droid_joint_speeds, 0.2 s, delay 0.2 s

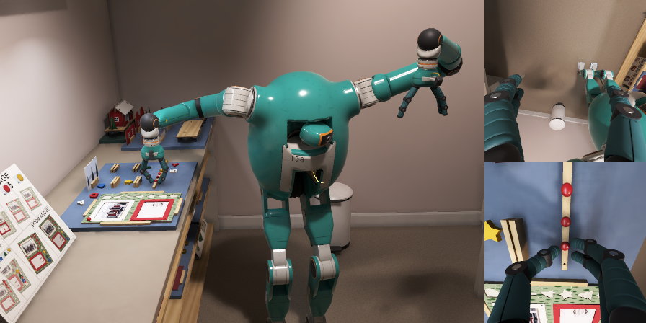R joints -54 25 65 123 -105 93 56, -51 -574 42, 0 0 -100, 8 100 0, 17, tips 0 -17 145, 12 17 146, -12 16 146. L joints -54 107 108 123 -55 109 -41, 268 348 335, 0 0 -100, 0 -100 0, 126, tips 0 75 145, 12 -74 147, -12 -74 147. Torso joints 445. Base. Camera 1666 -434 745, -93 11 -35, 13 99 -3

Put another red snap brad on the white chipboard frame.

[0.00, 0.00, 0.00, 0.00, 0.00, 0.00, 0.00, 0.93, 0.000, 0.026, -0.007, 0.000, -0.029, -0.008, 0.000, 0.000, 0.000, 0.00, 0.00, 0.00, 0.00, 0.00, 0.00, 0.00, 0.00, 0.000, 0.000, 0.000, 0.000, 0.000, 0.000, 0.000, 0.000, 0.000, 0.000, 0.000, 0.000, 0.00]
